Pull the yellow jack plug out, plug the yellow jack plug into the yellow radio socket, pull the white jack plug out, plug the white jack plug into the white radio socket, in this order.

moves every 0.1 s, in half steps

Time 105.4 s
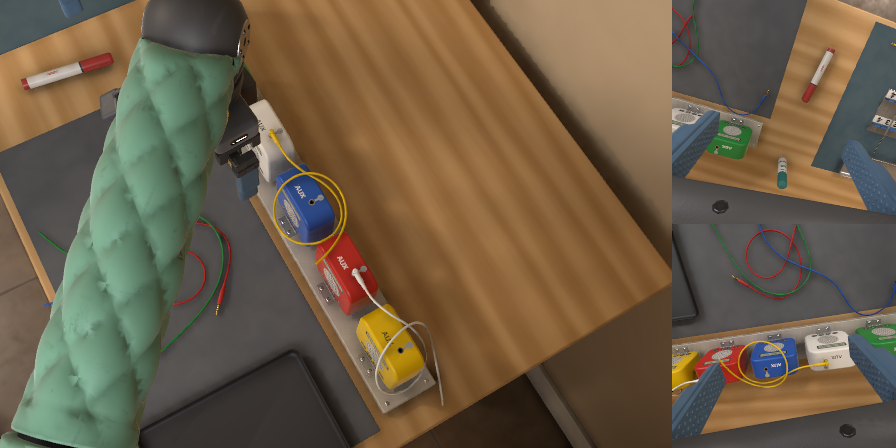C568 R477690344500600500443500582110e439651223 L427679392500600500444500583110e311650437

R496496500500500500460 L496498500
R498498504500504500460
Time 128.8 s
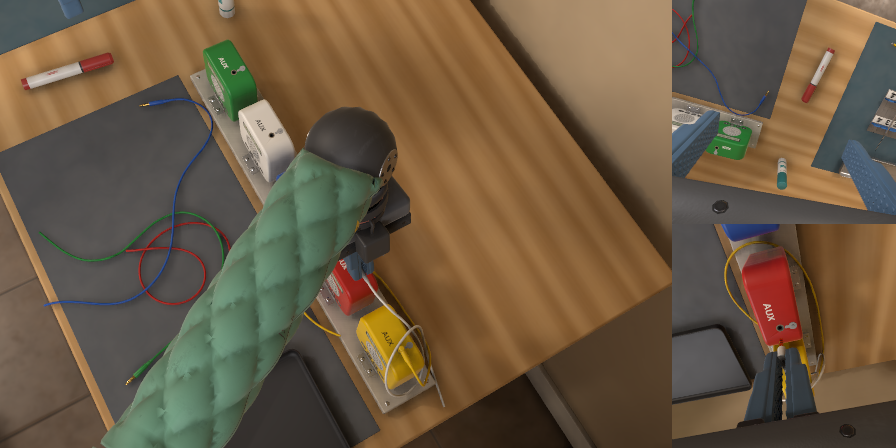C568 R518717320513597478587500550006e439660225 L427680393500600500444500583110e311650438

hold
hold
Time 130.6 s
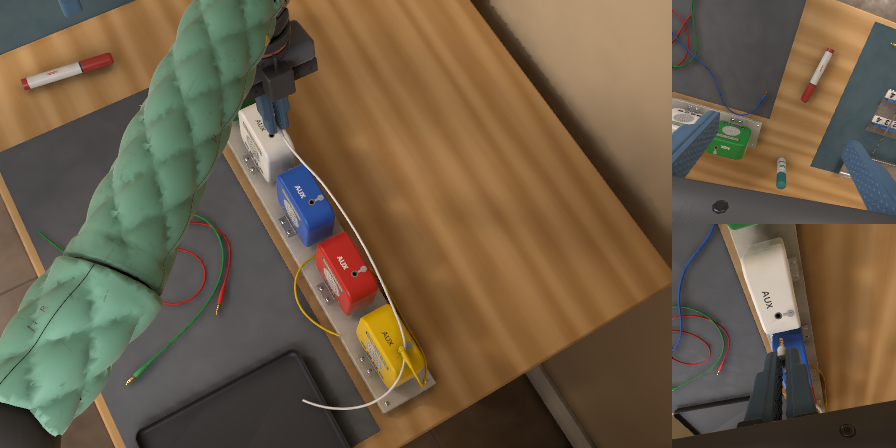C568 R491715366512597477587501550006e435658260 L427679393500600500443500582110e311650438

R492518506
R494506502
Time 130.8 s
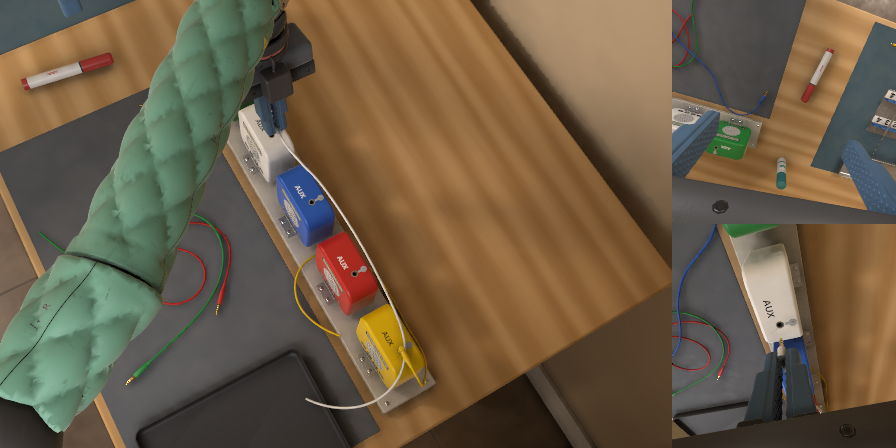C568 R491717367512597477587501550006e435660261 L427679393500600500443500582110e311650438

R496502502 L498496498
hold
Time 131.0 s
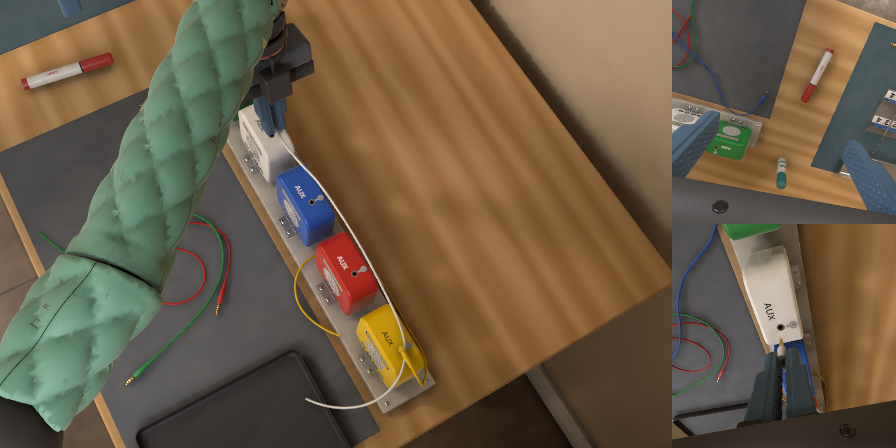C568 R491717367512597477587501550006e435660261 L427679393500600500443500583110e311650438

hold
hold
R496504500
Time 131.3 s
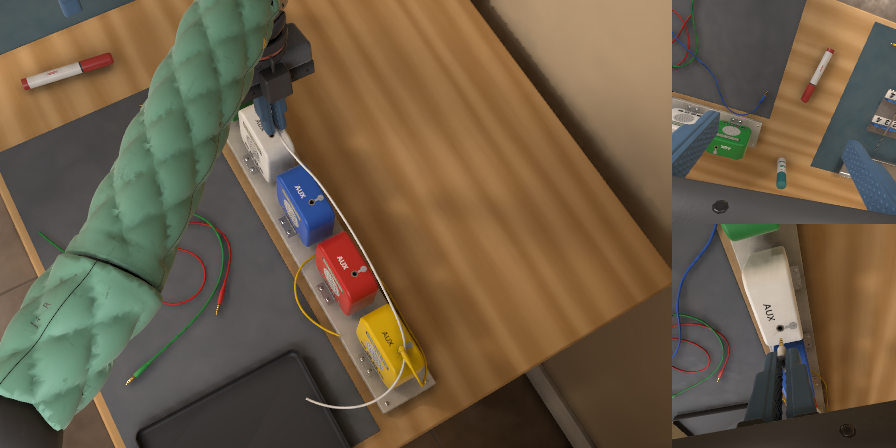C568 R491717367512597477587501550006e435660261 L427679393500600500443500583110e311650438

R496512500
R496514500
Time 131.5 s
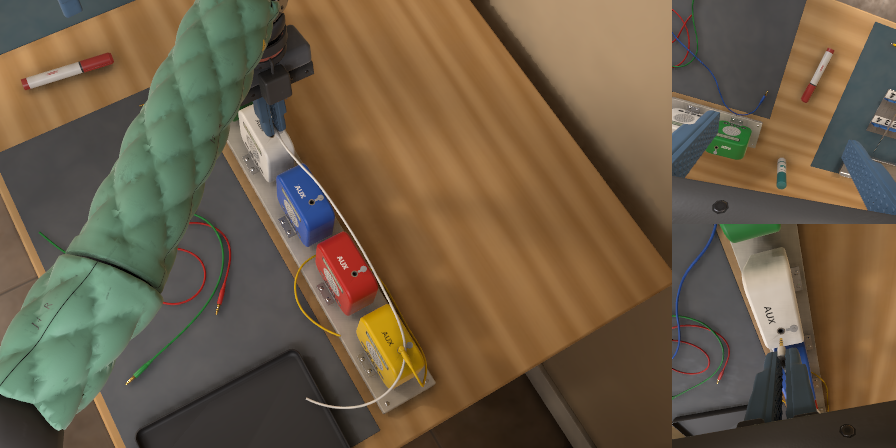C568 R490719367512597477587501550006e435661261 L427679393500600500444500583110e311650437

R498510500e493510528
R498510500
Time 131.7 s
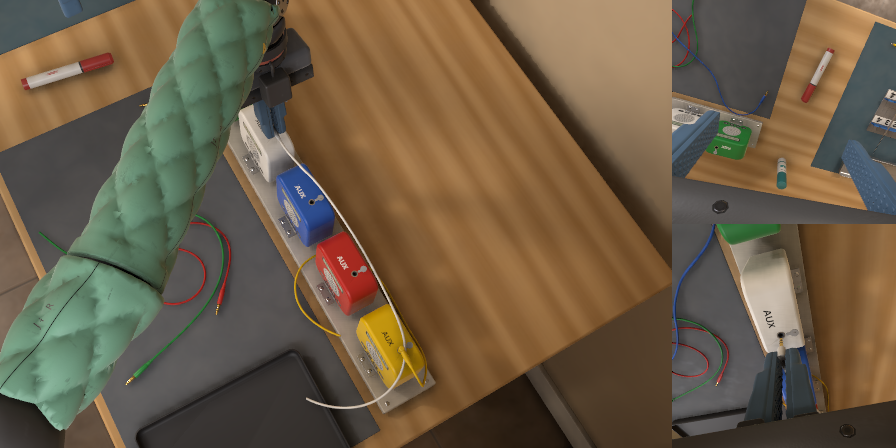C568 R490720367512597477587501550006e435662261 L427679393500600500444500583110e311650437

R498508498
R496508498
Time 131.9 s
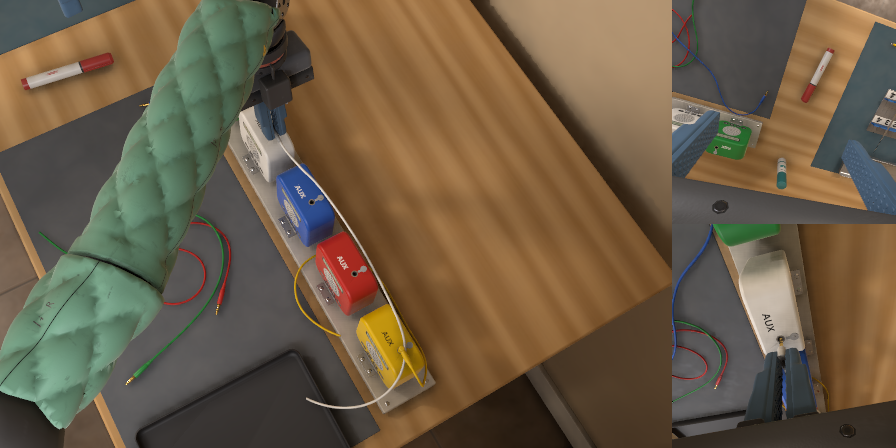C568 R491722367512597477587501550006e435662262 L427679393500600500444500583110e311650437

R498506498
hold
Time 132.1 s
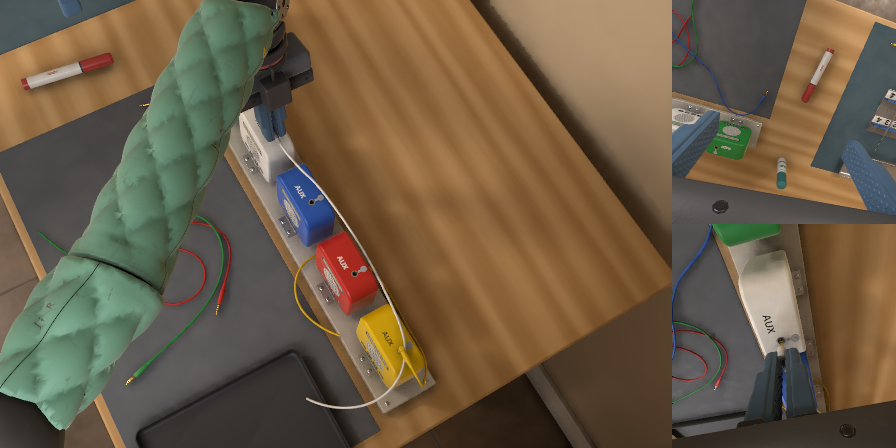C568 R490722367512597477587501550006e435662261 L427679393500600500444500583110e311650438

hold
R498502498
hold
R498504498
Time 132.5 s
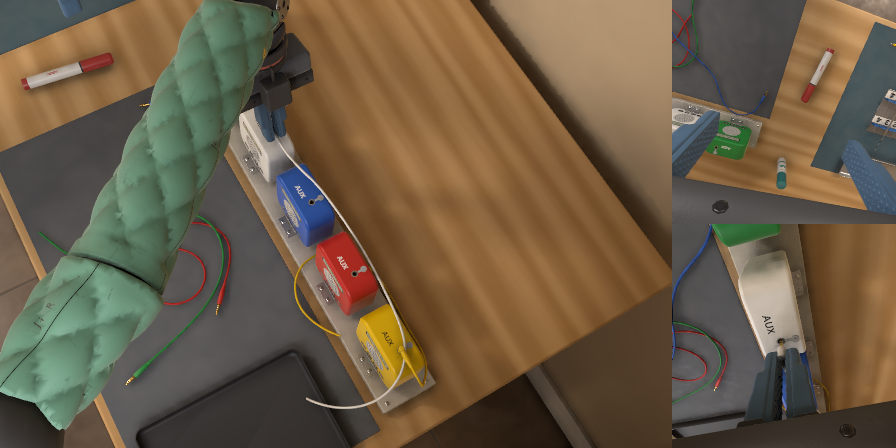C568 R490722367512597477587501550006e435662262 L427679393500600500444500583110e311650437

R498508498
R498514498
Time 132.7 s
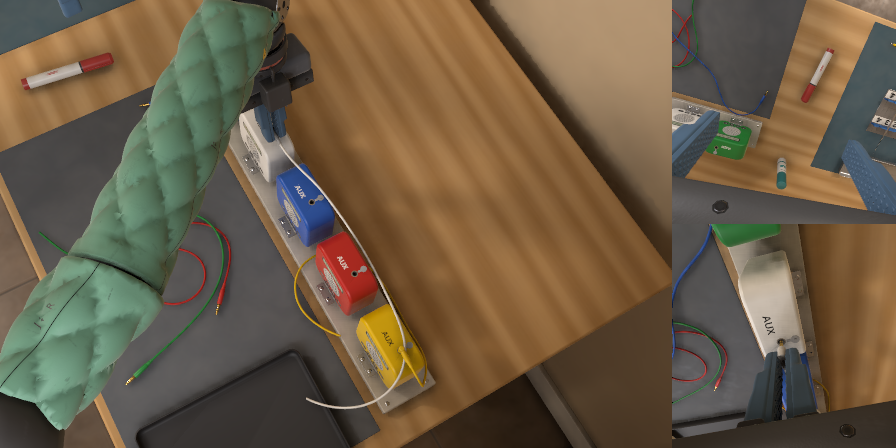C568 R490723367512597477587501550006e435663262 L427679393500600500444500583110e311650437

R498516498
R498518498
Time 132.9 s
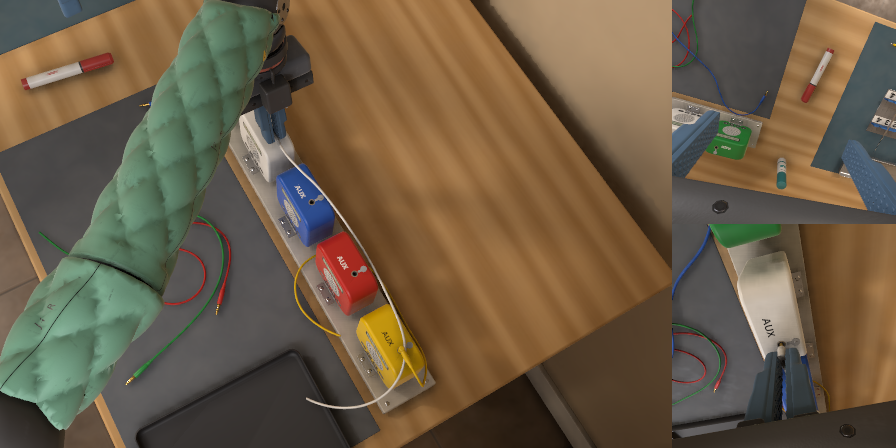C568 R490724367512597477587501550006e435663262 L426679393500600500444500583110e311650437

R498522498
R498526498500500502500
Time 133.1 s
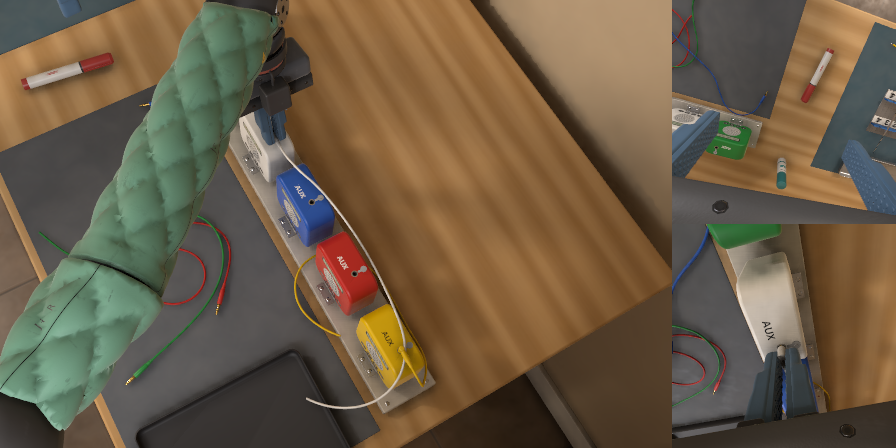C568 R490725367512597478587501550006e434664262 L426679393500600500444500583110e311650437

R498520498
hold
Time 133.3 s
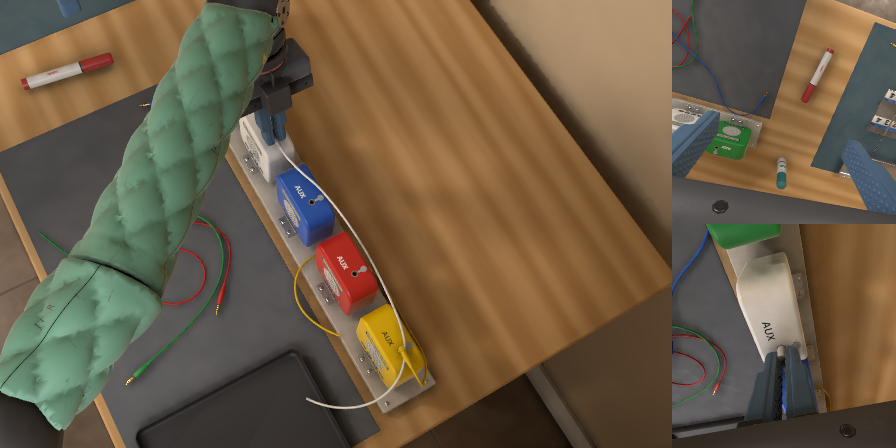C568 R490725367512597478587501550006e434664262 L426679393500600500444500583110e311650437

R498512498
R498506498
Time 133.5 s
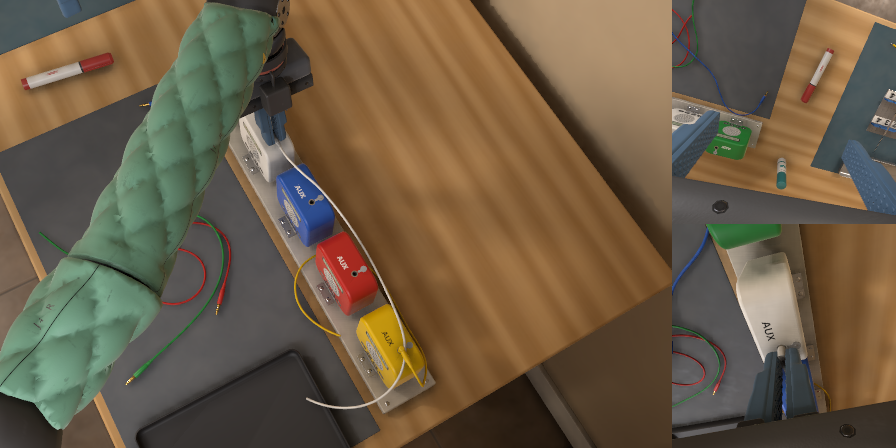C568 R490725367512597478587501550006e434664262 L426679393500600500444500583110e311650437

R498500498
R498498498
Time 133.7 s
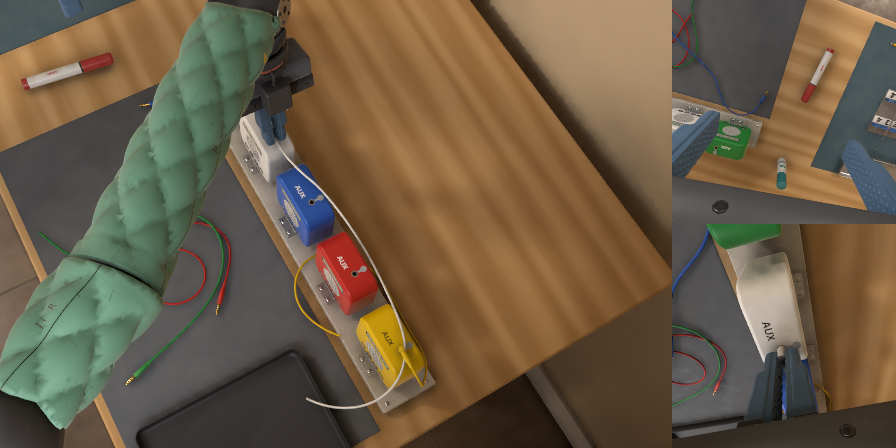C568 R491725367511597477587502550006e434664262 L427680393500600500444500583110e311650437

R498496498
R498494498
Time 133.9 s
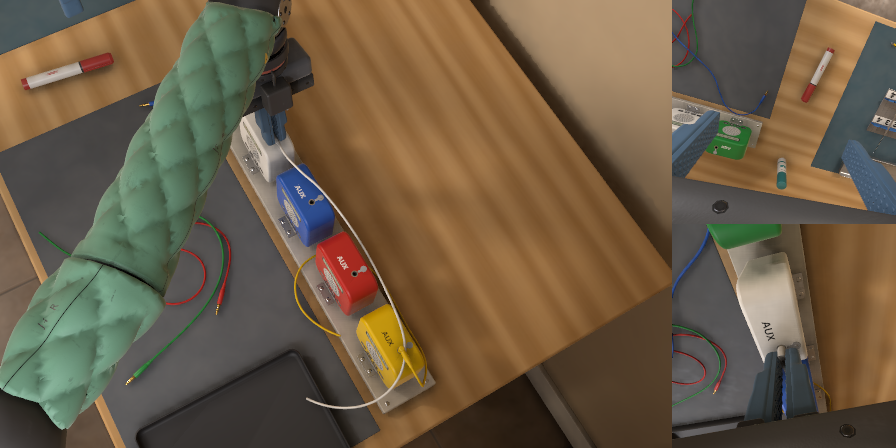C568 R491725367511597477587502550006e434664262 L427680393500600500443500583110e311650437

hold
hold
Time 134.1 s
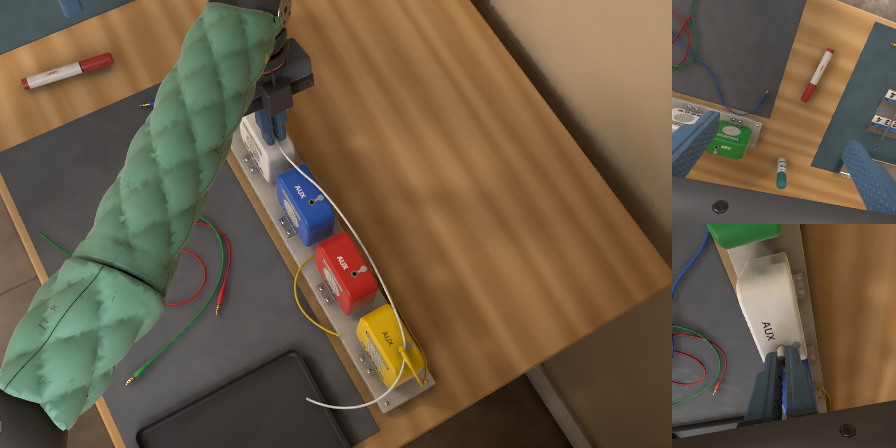C568 R491725367511597477587502550006e435664262 L427679393500600500443500583110e311650437

R498494500500500498518
hold
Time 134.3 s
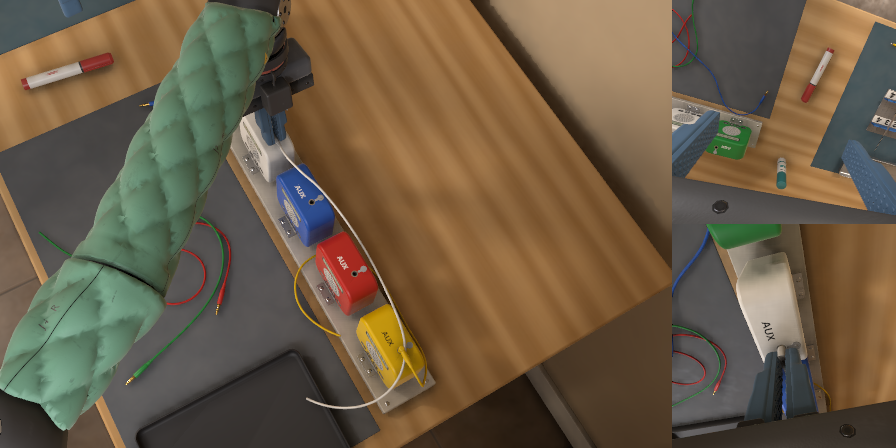C568 R491725367512597477587501550007e435664262 L427679393500600500443500583110e311650438

hold
hold
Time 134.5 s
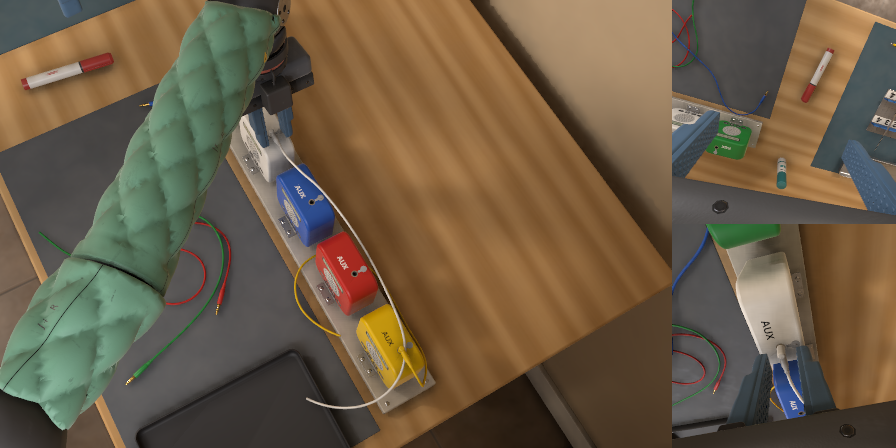C568 R491724367512597477587501550024e435664262 L427679393500600500444500583110e311650438

R496490500
R494478502
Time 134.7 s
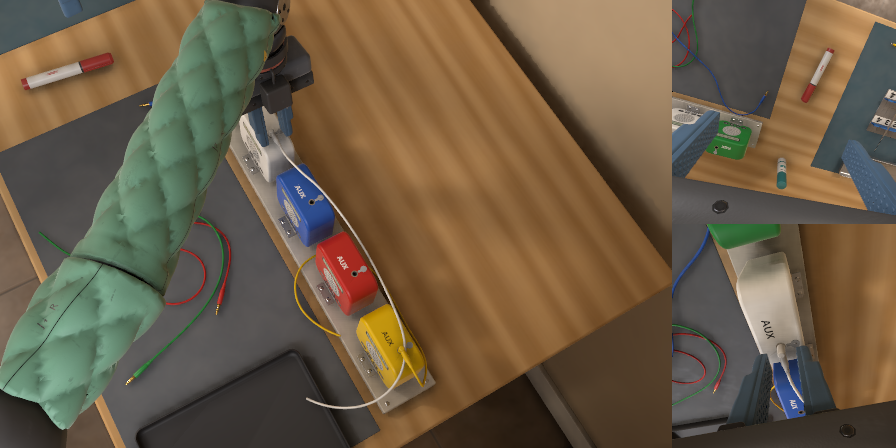C568 R491723368512597477587501550024e435664262 L427679393500600500444500583110e311650437

R492458508
R489438513e490478539 Le514508491
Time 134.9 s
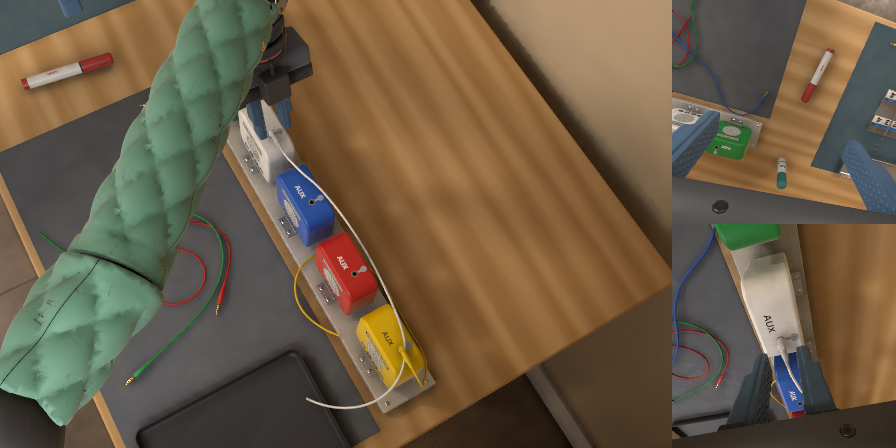C568 R490719369512597477587501550024e434662262 L427679393500600500444500583110e311650438

R489426517e486470541
R489422517e486472545
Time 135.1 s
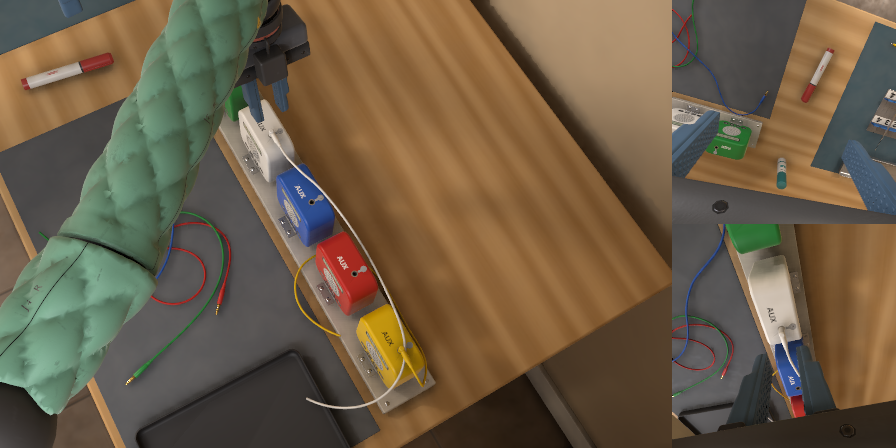C568 R489711370512597478587501550024e434657264 L427679393500600500444500583110e311650437

R489434515e486482547
R493444512e486482543
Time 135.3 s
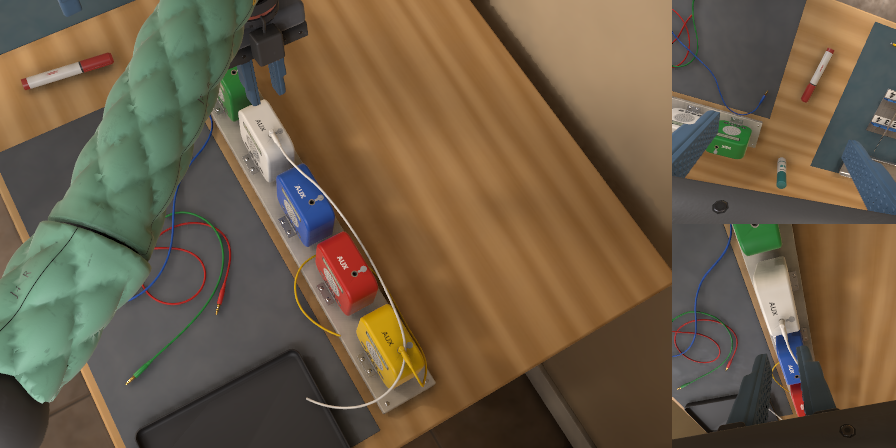C568 R488704372512597477587501550024e433654265 L426679393500600500444500583110e311649438

R492464506e488496535
R496474502e490500533
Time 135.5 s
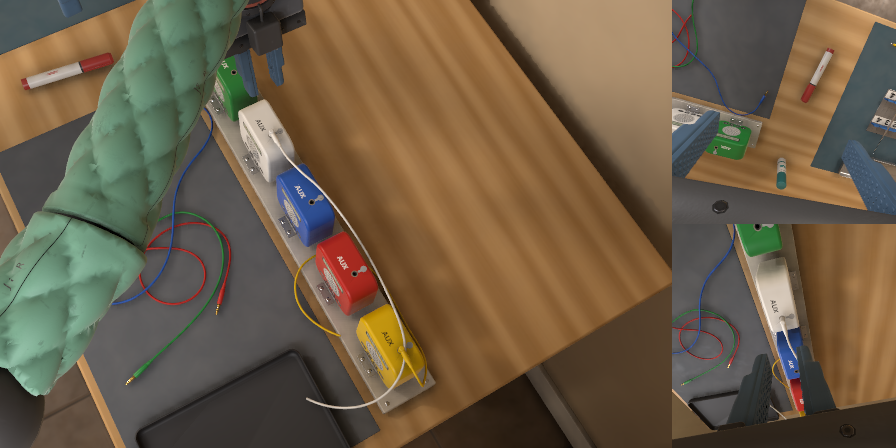C568 R488701373512597477587501550024e433652266 L427679393500600500444500583110e311650437

R496486500
hold
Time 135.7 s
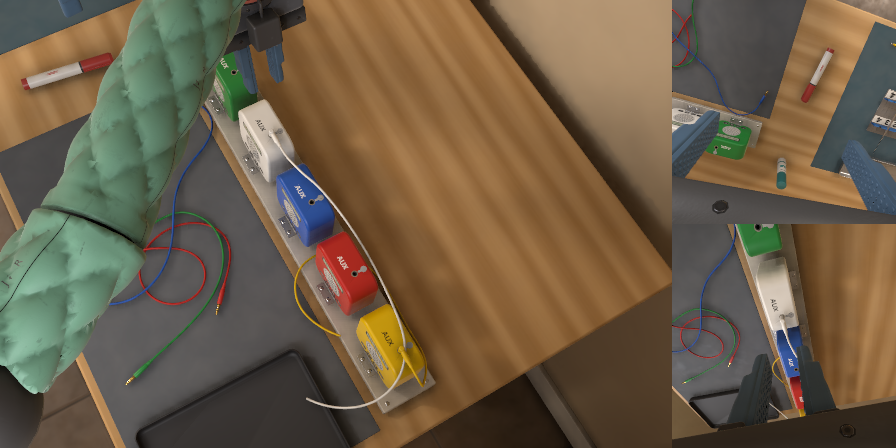C568 R488700373512597477587501550024e433651267 L427679393500600500444500583110e311650438

hold
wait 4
R500498498
